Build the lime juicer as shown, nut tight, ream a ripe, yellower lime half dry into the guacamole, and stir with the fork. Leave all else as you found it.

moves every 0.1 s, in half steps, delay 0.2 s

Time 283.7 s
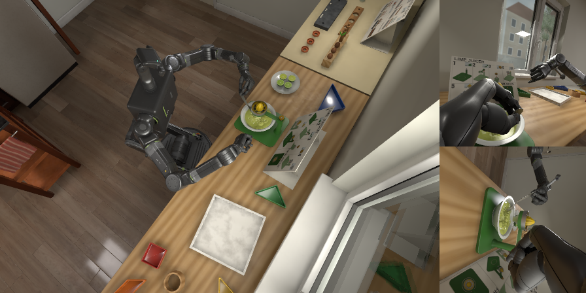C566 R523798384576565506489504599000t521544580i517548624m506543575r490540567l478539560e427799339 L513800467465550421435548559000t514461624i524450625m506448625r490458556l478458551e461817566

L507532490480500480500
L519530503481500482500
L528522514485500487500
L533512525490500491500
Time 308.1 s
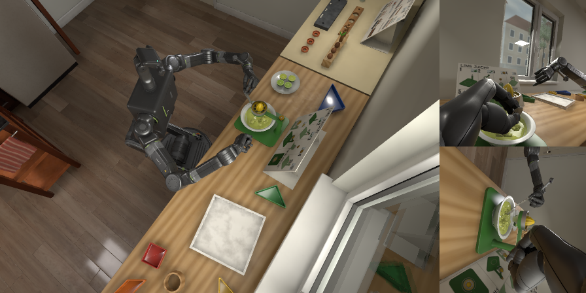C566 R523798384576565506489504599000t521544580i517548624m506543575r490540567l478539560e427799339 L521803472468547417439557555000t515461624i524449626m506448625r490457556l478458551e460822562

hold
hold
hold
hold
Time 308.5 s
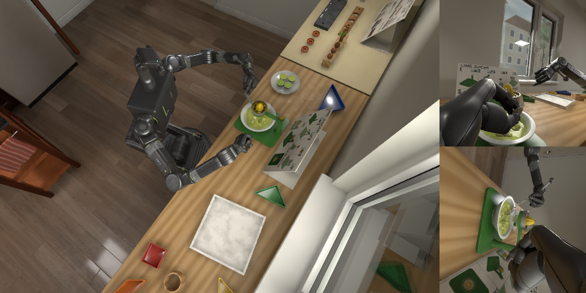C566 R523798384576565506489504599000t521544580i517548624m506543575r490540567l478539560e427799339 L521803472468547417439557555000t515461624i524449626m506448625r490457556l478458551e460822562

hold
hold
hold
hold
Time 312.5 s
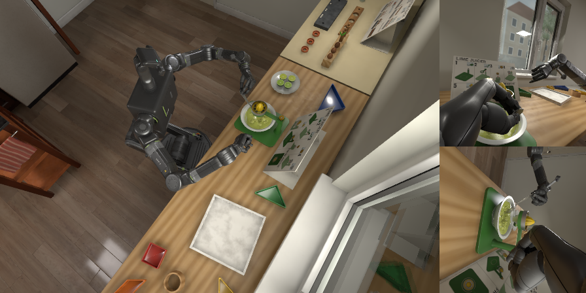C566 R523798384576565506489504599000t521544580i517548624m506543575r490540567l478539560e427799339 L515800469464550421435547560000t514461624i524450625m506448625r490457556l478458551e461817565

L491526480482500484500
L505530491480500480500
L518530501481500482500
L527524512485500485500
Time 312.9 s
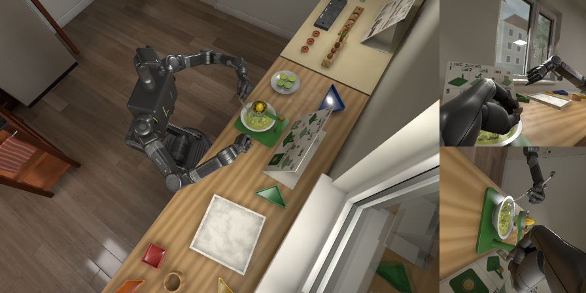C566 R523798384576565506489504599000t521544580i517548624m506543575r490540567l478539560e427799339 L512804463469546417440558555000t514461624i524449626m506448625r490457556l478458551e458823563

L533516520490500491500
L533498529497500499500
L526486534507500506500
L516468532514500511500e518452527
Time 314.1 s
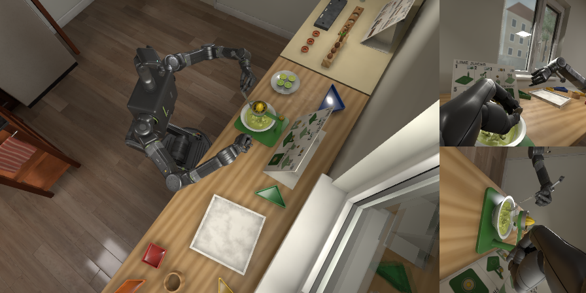C566 R523798384576565506489504599000t521544580i517548624m506543575r490540567l478539560e427799339 L515794469464551422435546560000t514461624i524449626m506448625r490457556l478458551e462815565

R462498473 L472448525
R451496463 L464442533
R447496460 L461440537500500496500e481464530
R447498460 L470442531506504484500
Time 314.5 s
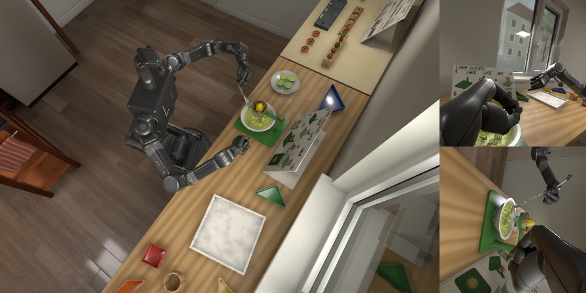C566 R519798381576565506489504599000t521544580i517548624m506543575r490540567l478539560e424800337 L511784474464551422435546560000t514460624i524449626m506448625r490457556l478458551e461810569

R448498462 L483452521512508473500
R449500459 L498464510518512461500
R449500459 L507472501520512456500
R447498460 L508474499521514454500
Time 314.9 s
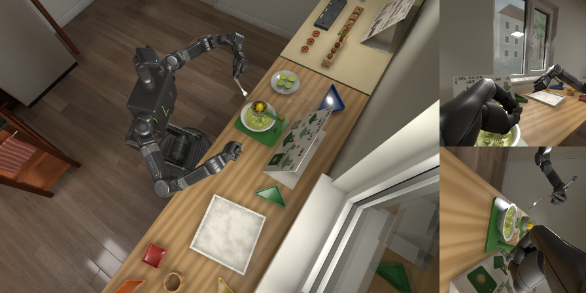C566 R508798373576565506489504599000t521544580i517548624m506543575r490540567l478539560e414800332 L506774479468559426443550565000t514460624i524449626m506448625r490457556l478458551e460804573

R448498462 L505474498521514454500
R452498466 L504474498521514454500
R459498472 L505476498521512454500
R476498484 L506478493521512454500
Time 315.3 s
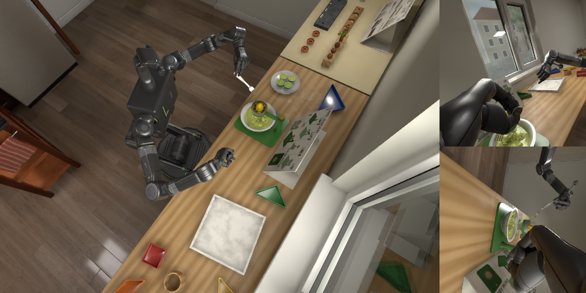C566 R498798365576565506489504599000t521544580i517548624m506543575r490540567l478539560e403800327 L509770479484577438467555577000t514460624i524449626m506448625r490457556l478458551e467799567

L502482484521514454500
L498490466524516455500
L495496448525516458500
L488502427528516459500e537466449
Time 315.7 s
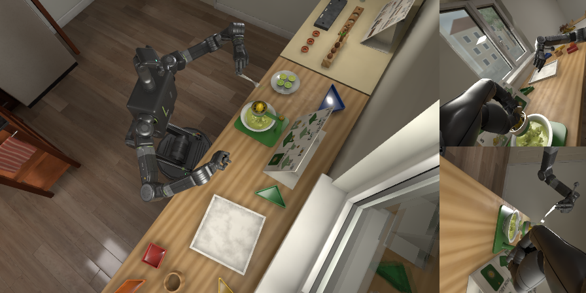C566 R494798362576565506489504599000t521544580i517548624m506543575r490540567l478539560e397799326 L510767478503586450488550586000t514460624i524449626m506448625r490457556l478458551e472794562

L483508411530516458500e539464439
Re497494497 L482518405531516460500e536464434
L484524404531516462500
L487536410532516464500
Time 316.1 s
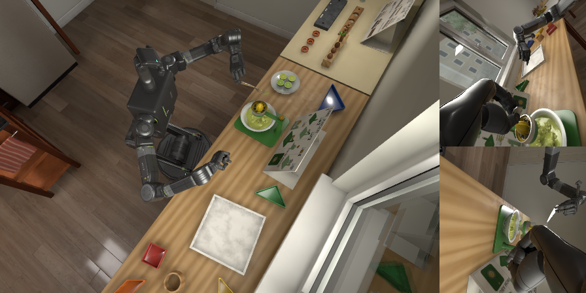C566 R494798362576565506489504599000t521544580i517548624m506543575r490540567l478539560e397799326 L509769463527591468514530594000t514460624i524449626m506448625r490457556l478458551e480787551

L490548417534516468500
L494560426532514473500
L495564434530512474500
L497572438530512474500
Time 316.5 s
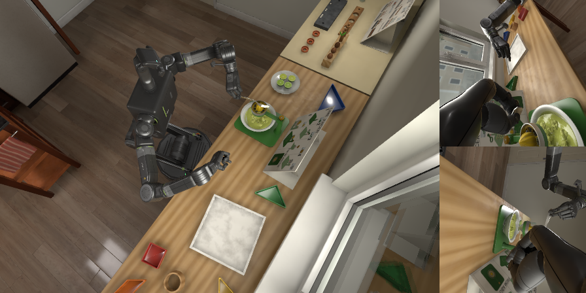C566 R494798362576565506489504599000t521544580i517548624m506543575r490540567l478539560e396798325 L508777445545588485528502596000t514460624i524449626m506448625r490457556l478458551e486782536

L495572439531510476500
L495572439531510476500
L495572439531510476500
L498574440531512476500
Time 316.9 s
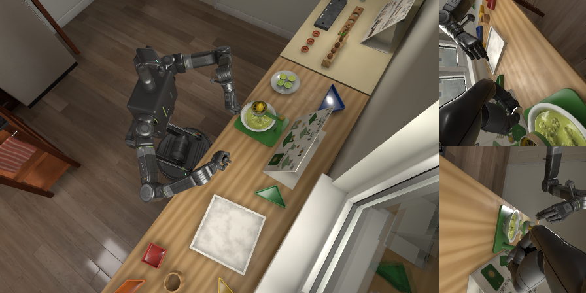C566 R494798362576565506489504599000t521544580i517548624m506543575r490540567l478539560e396798325 L508790434557582497534479592000t514460624i524449626m506448625r490457556l478458551e489781523

L498572442532512477500
L497572443532510477500
L497570443529510476500
L497558453524510481500m499510495
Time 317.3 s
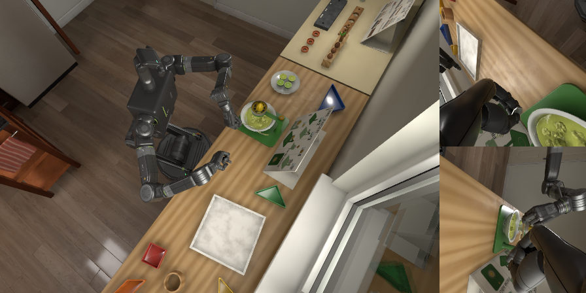C566 R494798362576565506489504599000t521544580i517548624m506543575r490540567l478539560e396798325 L509806420572569511535451580000t514460624i524449626m506447625r490457556l478458551e489781508

L496542467518508486500
L497520484
hold
hold
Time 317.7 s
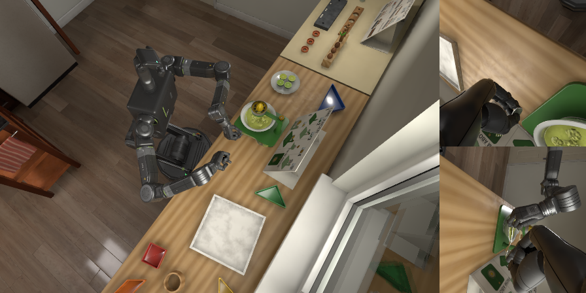C566 R494798362576565506489504599000t521544580i517548624m506543575r490540567l478539560e397798325 L509817411580557517532435569000t514460624i524449626m505448625r490457556l478458551e487782494

L499496503500500500500
hold
hold
L499520503499502503500e501506506
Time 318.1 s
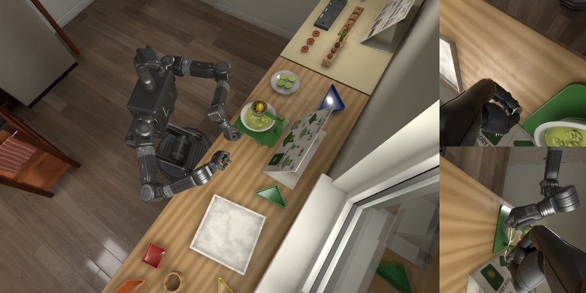C566 R494798362576565506489504599000t521544580i517548624m506543575r490540567l478539560e397798325 L509817411580557517532435569000t514460624i524449626m505448625r490457556l478458551e487783493

L502544504499506507500
L502558505500506509500
L504558505499504507500
L502550504500502504500
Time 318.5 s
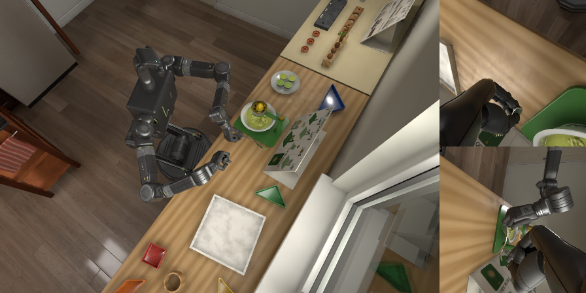C566 R494798362576565506489504599000t521544580i517548624m506543575r490540567l478539560e396798325 L509823411579559515535436568000t514460624i524449626m505448625r490457556l478458551e487784494

L499544503
L496534502
L498524501t502488496i498507498m501508496
L499512503t501496499i499502499m500503499
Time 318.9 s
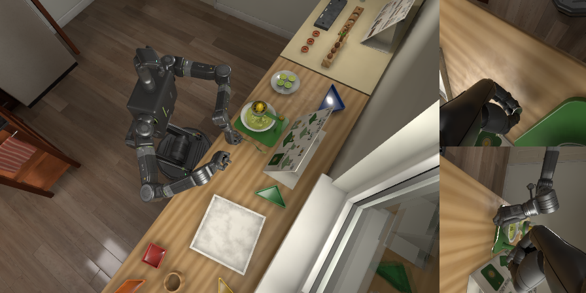C566 R494798362576565506489504599000t521544580i517548624m506543575r490540567l478539560e396798326 L509834411577562514538437567000t514460624i524449626m505448625r490457556l478458551e487791495

Lt500501500i500499500m499500500
Li501495501m499499500
Lt500500499i501494501m500498500
Lt500501500i500496500m500497500
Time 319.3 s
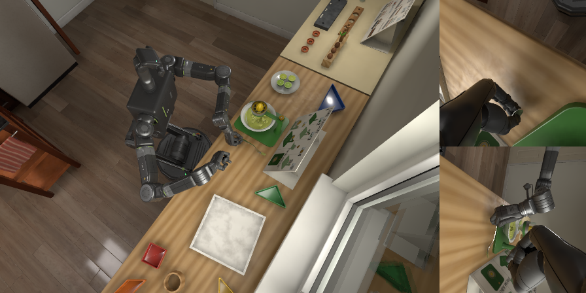C566 R494798362576565506489504599000t521544580i517548624m506543575r490540567l478539560e396798325 L510836411577562514538437567000t514464624i523451625m505447626r490457556l478458551e487793495

Lt500505500i501491500m500493500r500501501l500501501
Lt501509500i502484499m500492500r500501502l500500503
Lt501506500i501486500m501494500r500500505l500501504
Lt501501500i500494499r500501504l501502506
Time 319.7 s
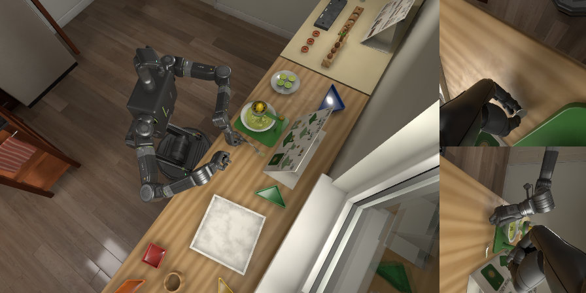C566 R494798362576565506489504599000t521544580i517548624m506543575r490540567l478539560e396798326 L509836411577562514538437567008t514466624i524445626m505441626r490458556l478458551e487793495

Li499501500r500501507
Ll500500502
Lr500501503l500500502
Lr500500502
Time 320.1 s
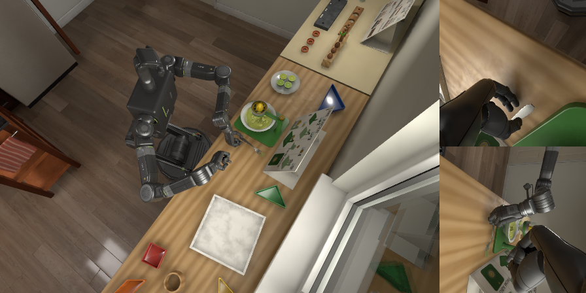C566 R494798362576565506489504599000t521544580i517548624m506543575r490540567l478539560e396798326 L509836411577562514538437567018t515470624i524436625m506437626r490459563l478460558e487793495

Lr500500501l501501502
hold
hold
hold
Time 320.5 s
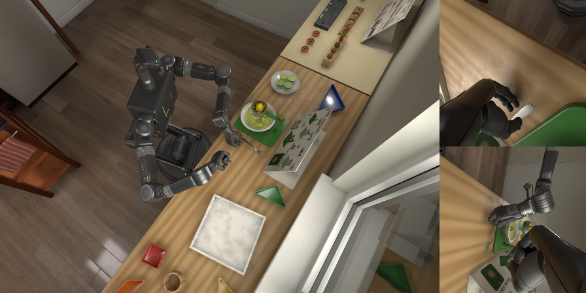C566 R494798362576565506489504599000t521544580i517548624m506543575r490540567l478539560e396798325 L510836411577562514538437567017t515469624i524437625m506437626r490460566l478461559e487793495

L500498504
hold
hold
hold
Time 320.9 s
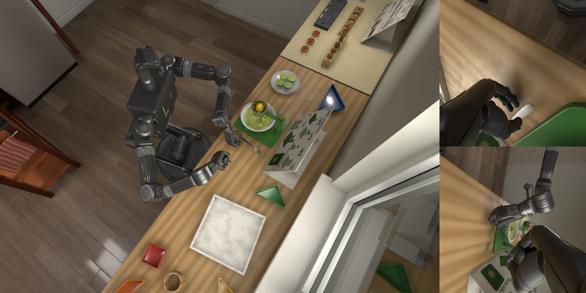C566 R494798362576565506489504599000t521544580i517548624m506543575r490540567l478539560e396798325 L510836411577562514538437567017t515469624i524437625m506437626r490460566l479461560e487793495

L485486500
L471472498
L465458496
L470448496
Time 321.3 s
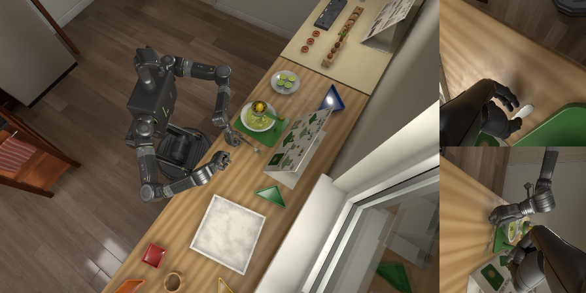C566 R494798362576565506489504599000t521544580i517548624m506543575r490540567l478539560e396798325 L508835411577562514538437567017t515469624i524437625m506437626r490460566l479461560e487792496

L477432497
L482418499
L485412500
L485414500
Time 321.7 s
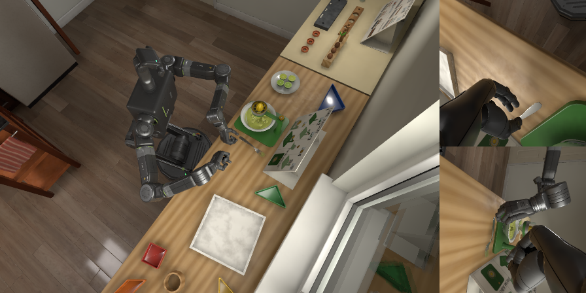C566 R494798362576565506489504599000t521544580i517548624m506543575r490540567l478539560e396798325 L503824410577562514538437567017t515469624i524437625m506437626r490460566l479461560e487787493

L487428501e495454489
L492446501
L495468502
hold
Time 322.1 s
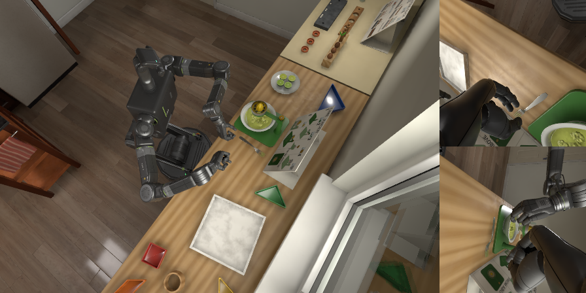C566 R494798362576565506489504599000t521544580i517548624m506543575r490540567l478539560e396798326 L500808410577562514538437567017t515469624i524437625m506437626r490460566l479461560e486778491

hold
hold
L489482509t500506501i500494500m500494500
L479464518t500512501i500489500m500488500
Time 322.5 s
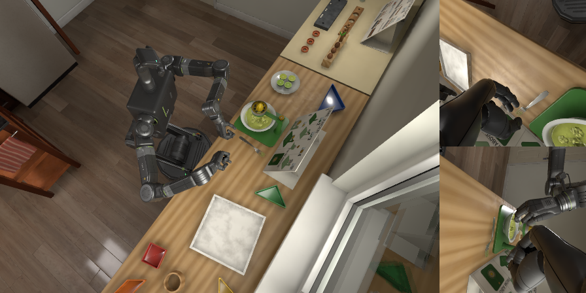C566 R494798362576565506489504599000t521544580i517548624m506543575r490540567l478539560e396798326 L500806410577562514538437567017t515469624i524437625m506437626r490460566l479461560e486776491

L473452523t500516500i500484500m500484500
L473450523t500516500i500485500m500485500
L472452521i500490500
L473452523e494458507
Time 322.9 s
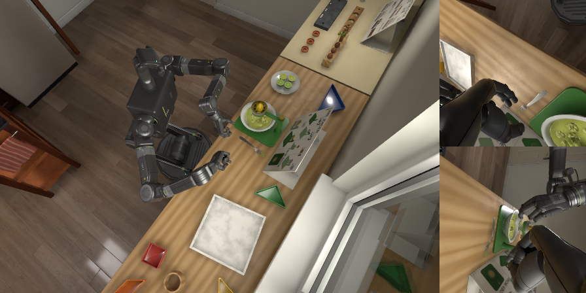C566 R494798362576565506489504599000t521544580i517548624m506543575r490540567l478539560e396798326 L496799413578562514538437567045t515483625i524423626m506423626r490460566l479461560e486773492

L475456522e492448512
L478460519e491452510
L485476511e495476502
L494490507500500500500
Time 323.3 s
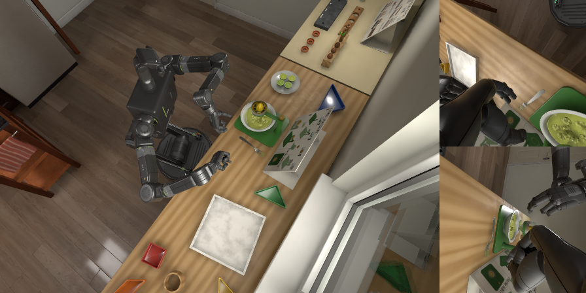C566 R494798362576565506489504599000t521544580i517548624m506543575r490540567l478539560e396798326 L491791416578562514538437567059t515491625i524416626m506416626r490460566l479461560e485765495

hold
L499498503
hold
hold
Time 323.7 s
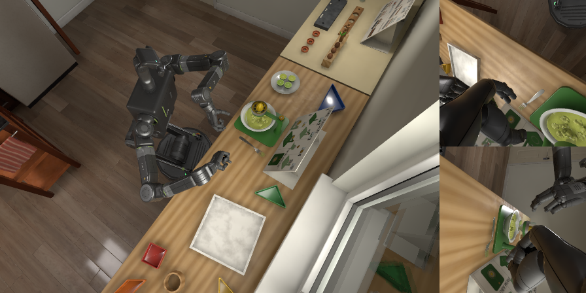C566 R494798362576565506489504599000t521544580i517548624m506543575r490540567l478539560e396798326 L490789417578562514538437567059t515491625i524416626m506416626r490460566l479461560e485762495

hold
hold
hold
hold
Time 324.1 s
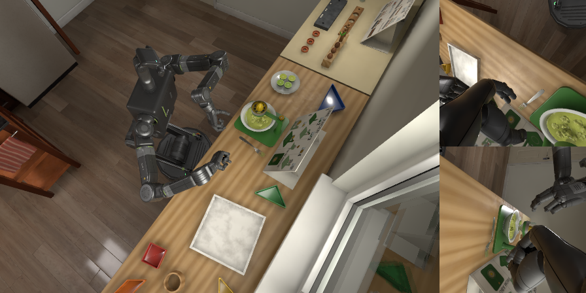C566 R494798362576565506489504599000t521544580i517548624m506543575r490540567l478539560e396798326 L490789417578562514538437567059t515491625i524416626m506416626r490460566l479461560e485762495

hold
hold
hold
hold
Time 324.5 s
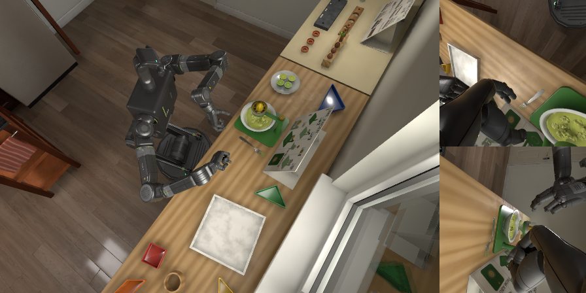C566 R494798362576565506489504599000t521544580i517548624m506543575r490540567l478539560e396798326 L490789417578562514538437567059t515491625i524416626m506416626r490460566l479461560e485762495

hold
hold
hold
hold
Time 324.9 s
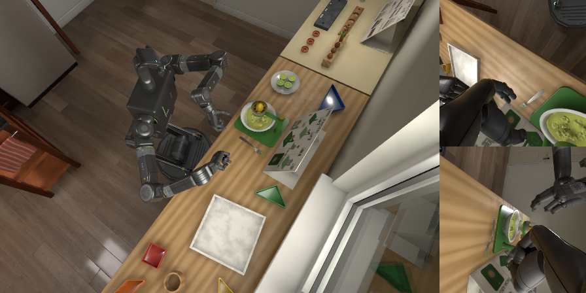C566 R494798362576565506489504599000t521544580i517548624m506543575r490540567l478539560e396798326 L490789417578562514538437567059t515491625i524416626m506416626r490460566l479461560e485762495

done
